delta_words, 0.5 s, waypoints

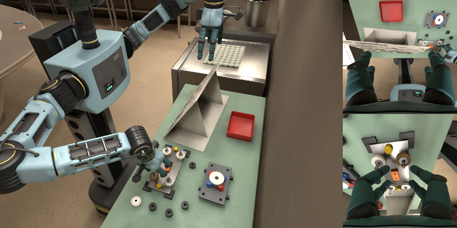R -81 659 450, 15 95 26, -89 1 46, 40, tips 19 -28 131, 19 29 131, -19 28 131, -19 -28 131. L 119 327 704, 0 100 0, -37 0 -93, 112, tips 19 66 131, 19 -66 131, -19 -66 131, -19 66 131. Base. Camera 729, -3 67 75, 100 5 0

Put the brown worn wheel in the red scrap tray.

R left 9 down 28 away 1 tipaway 1 tipleft 1 open 1t500498500i500500500m500502500r500498500 L right 1 tipaway 0 B500500500
